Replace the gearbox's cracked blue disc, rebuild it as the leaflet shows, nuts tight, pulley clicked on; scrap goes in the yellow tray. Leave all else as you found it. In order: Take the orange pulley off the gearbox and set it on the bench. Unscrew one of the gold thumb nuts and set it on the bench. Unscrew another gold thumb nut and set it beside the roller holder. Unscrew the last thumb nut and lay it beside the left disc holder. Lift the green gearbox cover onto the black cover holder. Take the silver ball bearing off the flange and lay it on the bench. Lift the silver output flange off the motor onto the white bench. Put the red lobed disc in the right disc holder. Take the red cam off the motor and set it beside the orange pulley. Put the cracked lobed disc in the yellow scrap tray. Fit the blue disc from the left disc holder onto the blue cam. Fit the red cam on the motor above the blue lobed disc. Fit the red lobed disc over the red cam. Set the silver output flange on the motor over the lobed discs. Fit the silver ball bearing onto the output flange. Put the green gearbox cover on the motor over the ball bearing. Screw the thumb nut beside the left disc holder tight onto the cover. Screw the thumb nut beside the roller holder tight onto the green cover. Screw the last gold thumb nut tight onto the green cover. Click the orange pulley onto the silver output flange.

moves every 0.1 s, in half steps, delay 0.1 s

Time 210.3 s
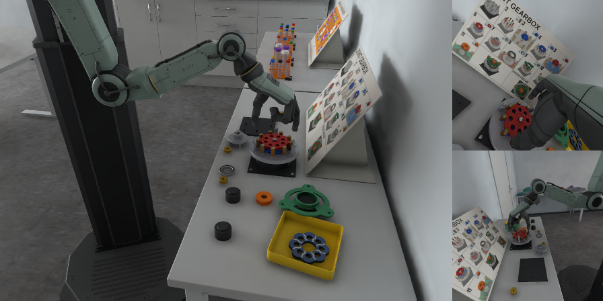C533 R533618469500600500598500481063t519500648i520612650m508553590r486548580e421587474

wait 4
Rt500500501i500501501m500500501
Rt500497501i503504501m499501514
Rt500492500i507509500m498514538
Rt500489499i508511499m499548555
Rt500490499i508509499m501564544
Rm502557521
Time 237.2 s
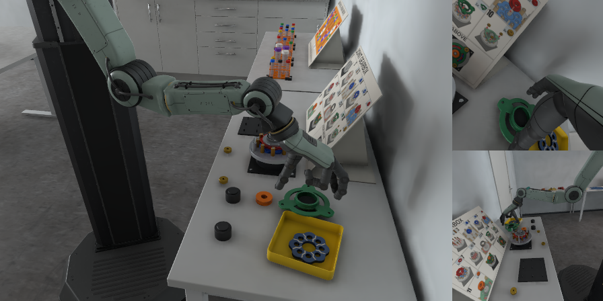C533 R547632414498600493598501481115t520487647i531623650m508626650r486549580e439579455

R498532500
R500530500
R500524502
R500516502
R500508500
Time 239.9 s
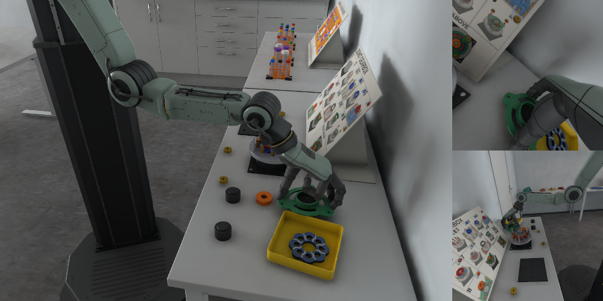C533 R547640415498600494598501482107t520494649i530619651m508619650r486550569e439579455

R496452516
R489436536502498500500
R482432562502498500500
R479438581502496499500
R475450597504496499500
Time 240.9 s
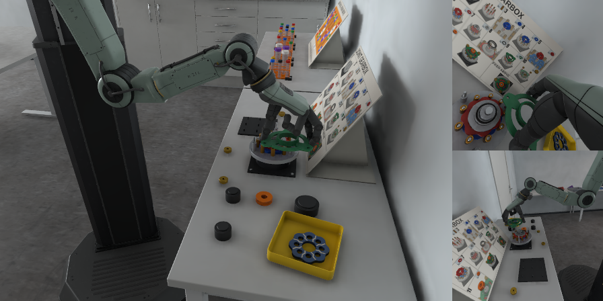C533 R537615450500600497599500487107t520493649i530619651m508619650r486551567e427585468

R481506576504496501500
R487516550502496499500
R491522529
R497522512
R500516502502500500500
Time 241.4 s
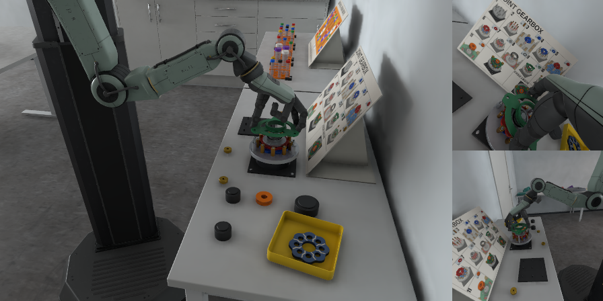C533 R532617468500600499599499490107t520493649i530619651m508619650r486551567e420587473

hold
hold
Rt499516503i500494501
hold
hold
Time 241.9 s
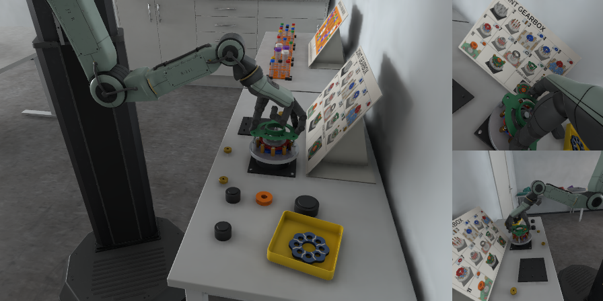C533 R532619469500600499599500490107t520493649i530619651m508619650r486551567e420587473

hold
hold
R500502498504498499500
R500508498507496498500
R499512498
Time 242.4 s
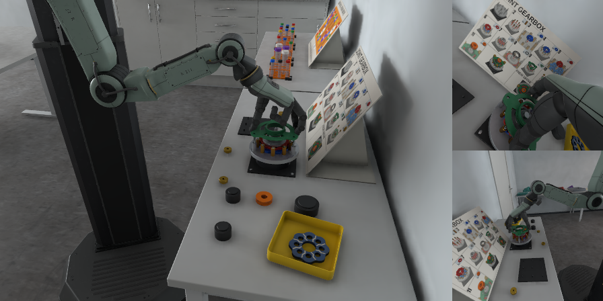C533 R532620468500600501600500490107t519493649i531618651m508619650r486551567e420587473

R498510500
R500506500
hold
hold
hold
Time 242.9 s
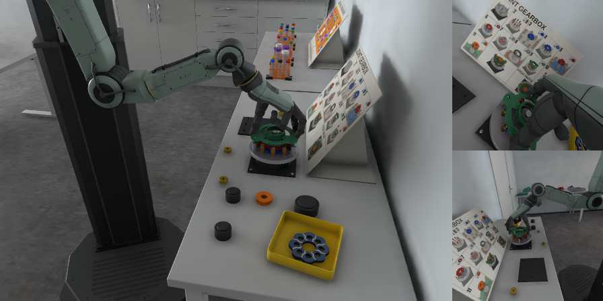C533 R532622468501600502600499491107t519493649i531618651m508619650r486551567e419588473

R500504500
R500510502
R500512502
R500512500
R500510500
R500508500
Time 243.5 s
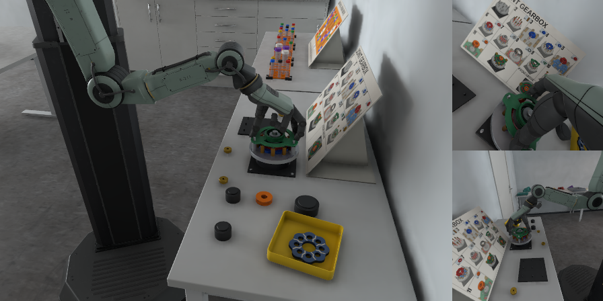C533 R533625468501600502600499491107t519493649i531618651m508619650r486551567e418588473

R500504500
R498502500
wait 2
Rt500512503i499496501m501492501
Rt500504501i500499500m500497500
R500500500t500499500i500501500m500501500
hold
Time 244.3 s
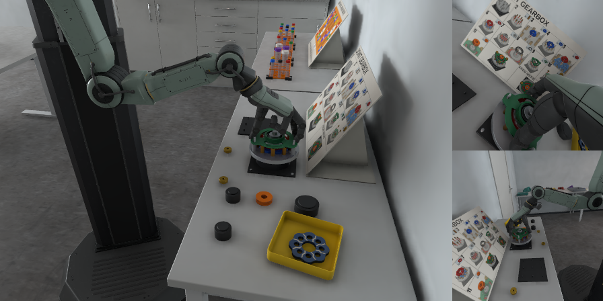C533 R532626468501600502600499491108t520493649i531619651m508620650r486551567e418588473

Ri500501500m500501500
R500496500t500499500m500501500
R500486500i500502500m500503500
R500476500t500499500
R500468500498500501500t500498499i500502499m500504500r500499503
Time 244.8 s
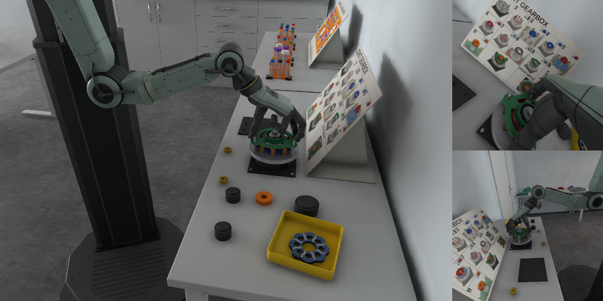C533 R532624468501600502600499491112t519490649i531621651m508622650r486551567e418588473

R500462500495500503500i500503499r500499506
R502468500t500498499r500499506
R500480500t500499500i500506498r500499507
R500490500t500499500r500499506
Rr500499505
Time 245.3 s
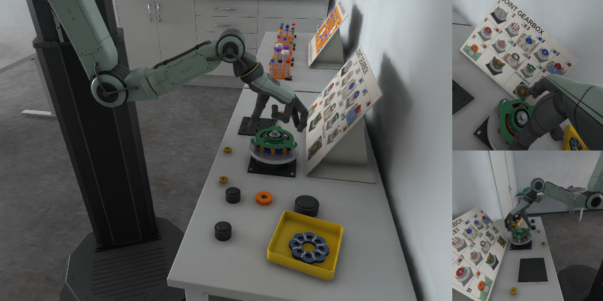C533 R532616468500600500600500491115t519488648i531622650m508626650r486550574e421587473

Rr500499503
hold
hold
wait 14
R495492497500492500500t500508501i500498500m500496500
R486482490498484500500t500511501i500494500m500492500
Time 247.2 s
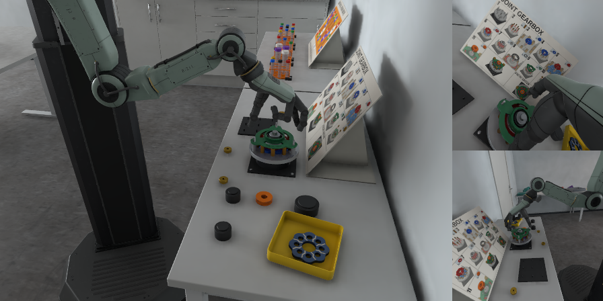C533 R533616468500600500600500491115t519487648i531622650m508626650r486548579e421587473

R465476477500474500500t500513500i500492499m500490500
R442476460500466500500t500511500i500494498m500489500
R426484448500460500500t500511500i500494499m500489500
R417494444501456502500t500511500i500492500m500489500
R414510441501454502500t500511500i500490500m500489500
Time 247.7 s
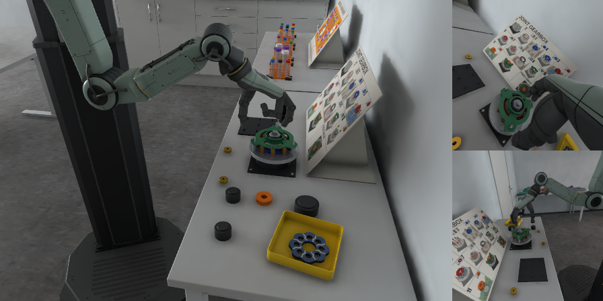C533 R521610460501600499598499518088t520504649i530611650m508611650r486548579e415588470

R416526441500456502500t500511500i500489500m500489500
R423546447500460502500t500511500i500489500m500489500
R435562455499464504500t500510500i500489500m500489500
R451574467499470504500t500508500i500489500m500489500
R469574478500478502500t500507500i500489500m500490500
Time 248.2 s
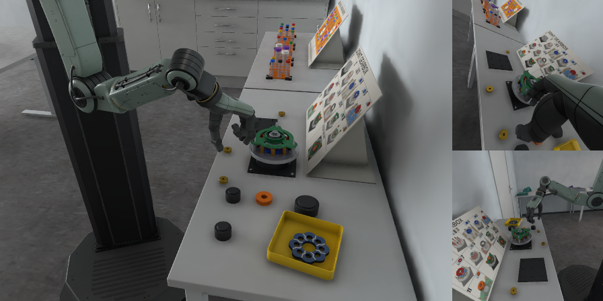C533 R499619446501600500583499555054t520521649i530595650m508594650r486548579e407589468

R483564487500486502500t500500499i500499500m500499500
R491550496500492502500t500507499i500497499m500497499r500500498
R496534499500494502500t500499500i500498500m500498500r500500501
R498522500t500502501i500496500r500500501
R500510500t500501500i500499500m500499500r500500501
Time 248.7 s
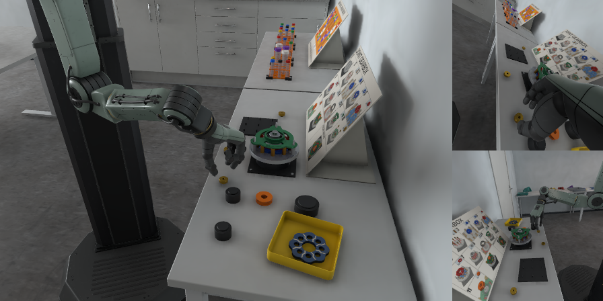C533 R494635443500600500575500566038t520529648i530586649m508585649r486548579e406589468

Rt501510498i500496499m500496499r500500497
R500500500t500499500i500501500m500501500r501500500
Rt500504500i500498500m500498500r500500499
Rt499495501i500501501m500501501r500500502
Rt500498501
hold
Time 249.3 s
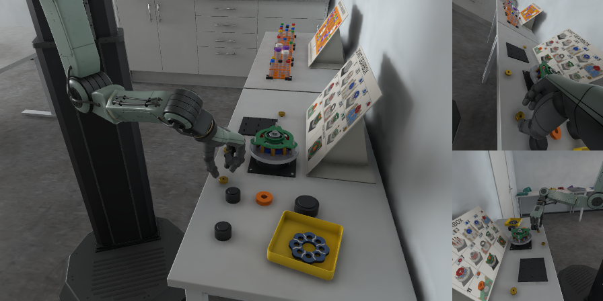C533 R494637442500600500575500566033t520531648i530583650m508583650r487548579e406589469

hold
R502510500
R502522499
R500528498
R500526500
R500520500
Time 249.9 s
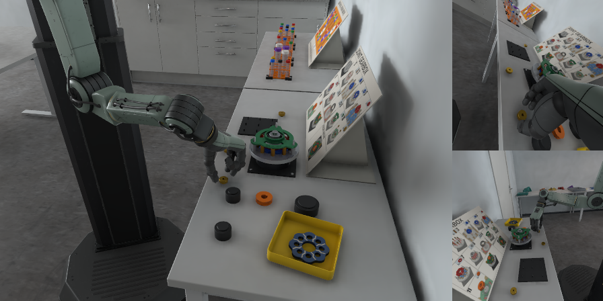C533 R495641442500600500575500566036t520529649i530584650m508583650r487548580e406589468

R500514500
R500508500
hold
hold
Rt500503500i500498500m500498500
Rt500506500i500495500m500495500
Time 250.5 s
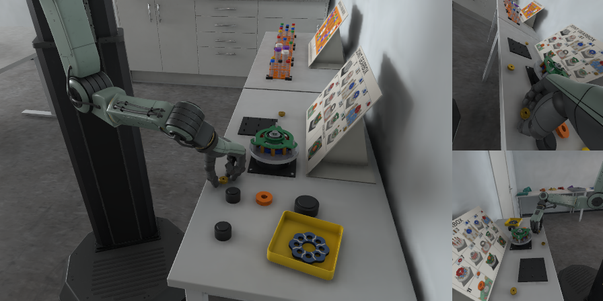C533 R495644442500600500575500566036t520529649i530584650m508583650r487548580e406589469

Ri500495500m500495500
Rt500505500i500494500m500495500
Rt500505500i500494500m500495500
Rt500505500i500494500m500495500
Rt500500499i500497500m500495500
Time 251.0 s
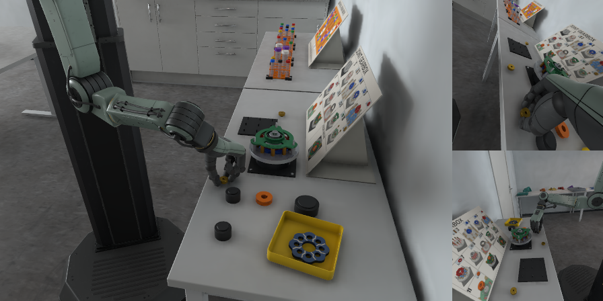C533 R495644442500600500575500566021t520536649i530576650m508576650r487548580e406589469

Rt500503499m500499499
Rt501510497i500496498m500497498r500500498
Rt501516496i499494498m500496498r500500496
Rt501512497
Rr500500496
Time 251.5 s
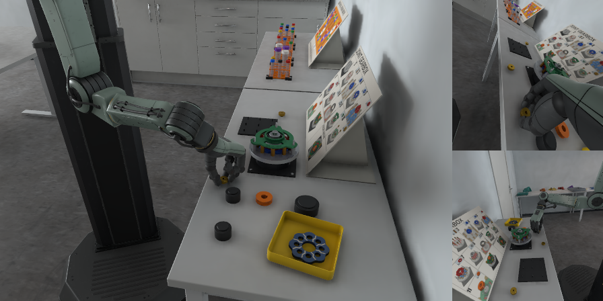C533 R495644442500600500575500566018t520538648i531575650m508575650r487548577e406589469

Rr500500497
Rr500500497
Rr500501497
hold
R500494500r500501497
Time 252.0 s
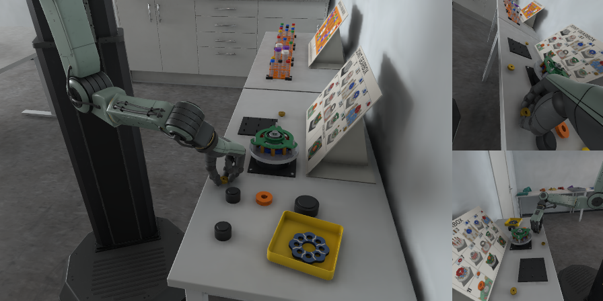C533 R495644442500600500575500566018t520538648i531575650m508575650r487549572e406589469

R500486500
R500476500500504500500r500501497
R501466502500512500500
R510450509500528500500
R516438517500542500500r500502499
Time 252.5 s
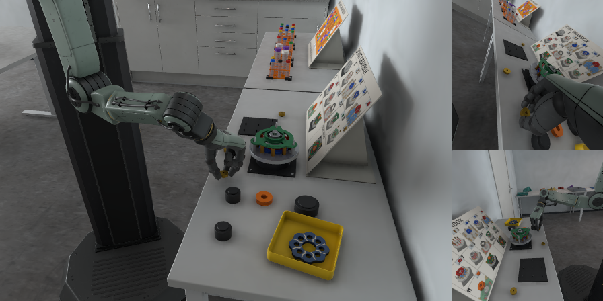C533 R495638443500600500579500561018t520538648i531575650m508575650r487550569e405589469

R523440522500552500500t501512497i499493498m500494498
R529448526500556500500t501514496i499492497m499493497
R532454529500554500500t501515496
R532460529500552498500
R532466529500554498500t502515496
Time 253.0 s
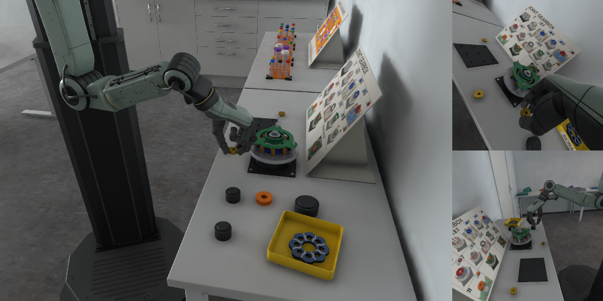C533 R502623449499600500599501515017t519538648i531574650m508574649r487552568e399590474

R532470529500554500500
R534474529500552500500
R532478529500552498500
R530484528500554498500
R529490526500552500500
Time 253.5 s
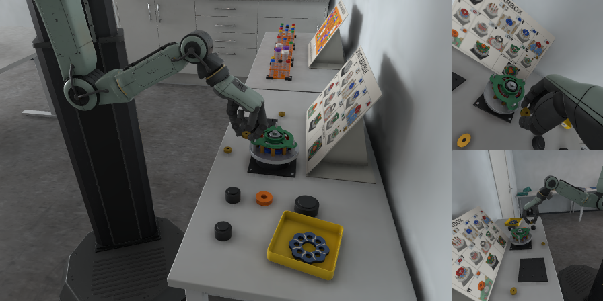C533 R511615457500600500593500464017t520538649i531574650m507574649r487552568e402590474

R527494523500550500500
R520502518500542500500
R514508512500532500500
R507510506500522500500
R501510502500512500500
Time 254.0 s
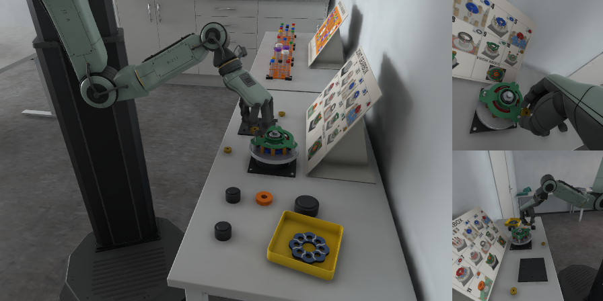C533 R517616462500600500572500430017t520538649i531574650m507574649r487552568e411589475

hold
hold
hold
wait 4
R500506500
R500510500
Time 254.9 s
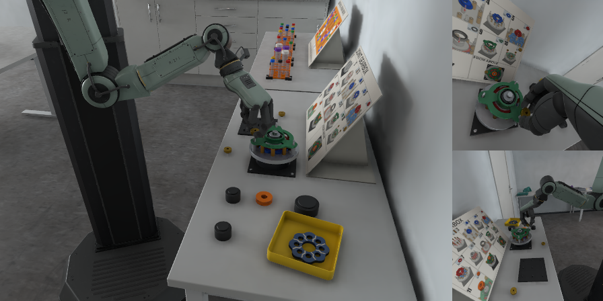C533 R517617462500600500570500428017t520538649i531574650m507574649r487552568e412589476

R500512500
R500510500
hold
hold
R498500500
hold
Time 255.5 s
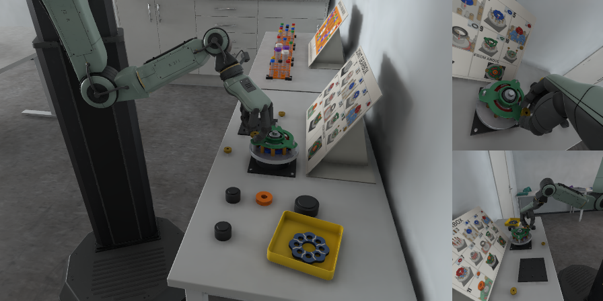C533 R517619462500600500570500428017t520538649i531574650m507574649r487552568e411589476

hold
hold
R500504500t501517495i498491498m500492497
R500510500t501518494i498490497
R500510500
R500508500500506500500m500491496
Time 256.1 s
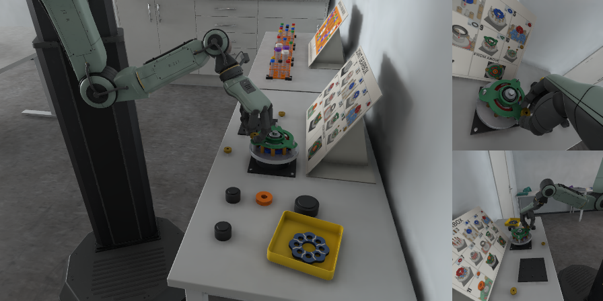C533 R517620462500600500570500428017t520538648i531574650m508574650r487552568e411589476

R500504500500532500500
R500500500498558500500
R500500500498570501500
R500500500500568502500
R500500500500542500500
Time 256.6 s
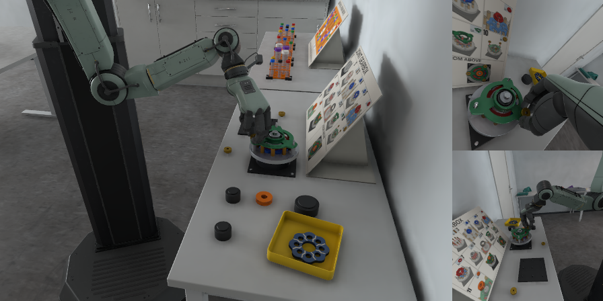C533 R517621462500600500538499408017t519538648i531574650m508574649r487552568e419587478

hold
Rt502516496i499492498m500493498
Rt502513497i499494498m500494498
Rt502510497i499495498m500495498
Rt500504499i499498499m500498499
R500500500502498500500t500500499i499500500m500500499
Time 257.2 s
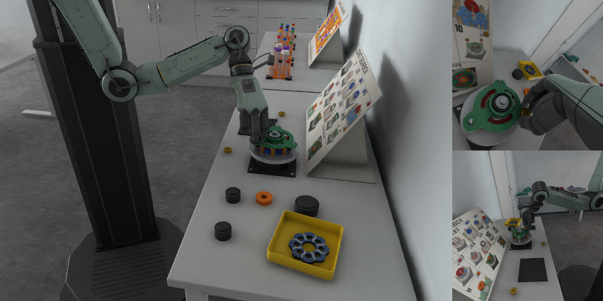C533 R517621462500600499521499402017t519538649i531574650m508574650r487552568e424586479

Rt500499500
R498500500500498500500i500501500m500501500
Rt500499500
R496500499500502500500t500498500i500503500m500503500
R484502490t500497500i500503500m500503500
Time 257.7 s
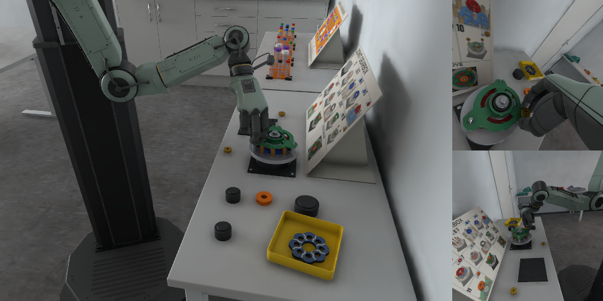C533 R517621462500600500522500402021t519536649i531576650m508576649r487552568e424586479

R474502479i500503500
R497502479r500499502
R530500489r500498506
R544500507r500499506
R544500522t506505500r500498505
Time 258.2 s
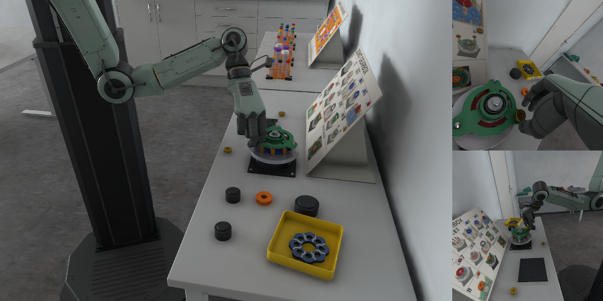C533 R516622459500600500521500402032t514528649i531580650m508579649r487551570e423586478

R526500529t508508499r500499503
R500500533t503505499
R473498526t500501500m500501500r500499503
R457498514500500500500t499499500m500499500
R453502496m499492498
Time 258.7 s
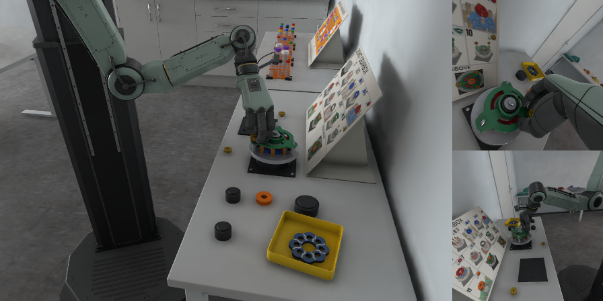C533 R520621465501600500521500402030t521534648i531580650m509586651r487549576e427585480

R459502483m499489497r500500501
R474502473i498493499m500492498
R496502468i498491498m500499500
R523500475i499496499m500502501
R540500488i500500499r500500501
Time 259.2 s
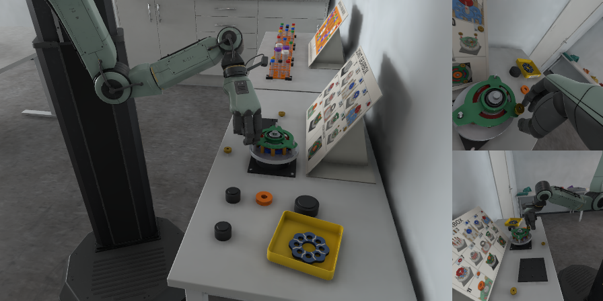C533 R513622460500600500521500402026t520533648i531579650m508577649r487549578e420587478

R544500505i500502500
R540500521
R523500531t506509500i500501501
R500500533t502504500
R473500524t500501500
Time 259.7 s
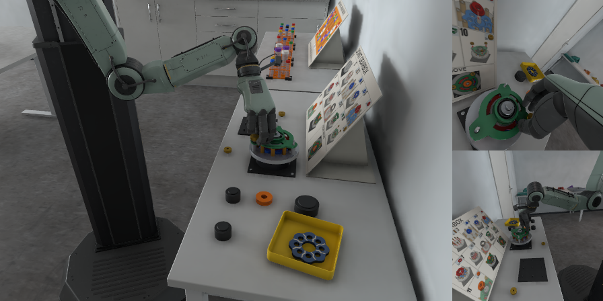C533 R522622463500600500521500402028t520532649i530580649m508580650r487549579e429585480

R458500512t499499500r500500501
R453502496m499492498
R459502483m499489497
R474502473i499493499m500492497
R496502468i499492498m500499499
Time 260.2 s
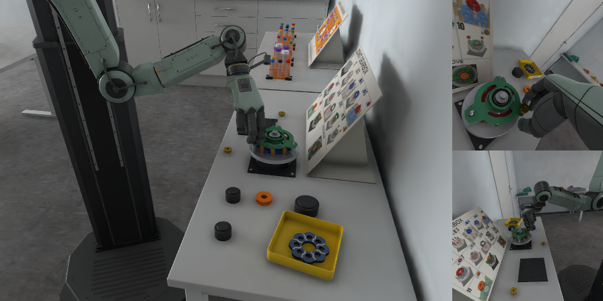C533 R514622464500600500521500402031t520533649i532586651m508579650r487549580e421587479

R521500474m500502501
R540500488i499500500m500503501
R544500505i500501501
R540500521t506505499
R523500531t507509499
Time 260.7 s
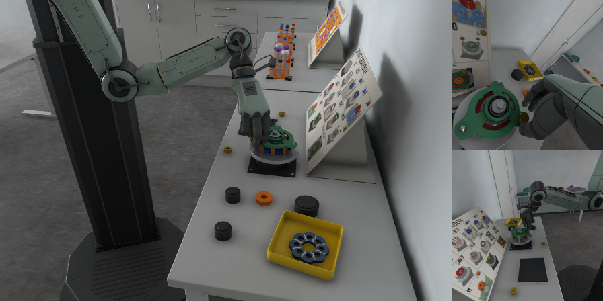C533 R519622460500600500521500402035t514526649i530579650m508580650r487549580e426586478

R500500533
R473500524t500501500
R458498512
R452502496t499498500m500492498
R459502483m500489497
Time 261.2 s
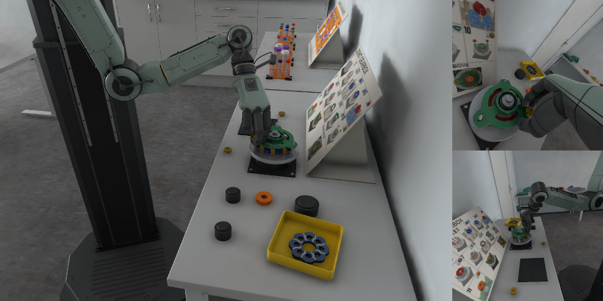C533 R518622465500600500521499402031t520534648i531580651m509588652r487549580e425586480

R474502473i498494498m500492498
R496502468i498492498m500499500
R523500475m500502501
R540500488i500499500
R544500505i500501500
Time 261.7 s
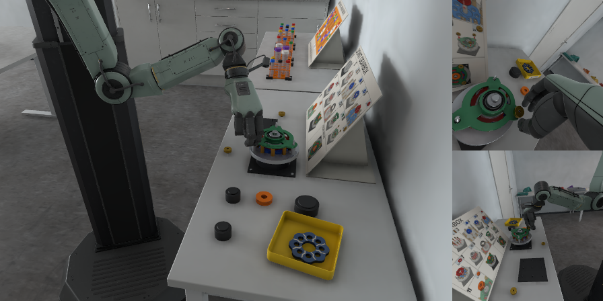C533 R515622459500600500521500402027t519532648i530578649m508578649r487549580e422587478

R540500521t505506500
R521500530t506509500
R498500532t502505500
R475500525t500501500
R459500514t499499500
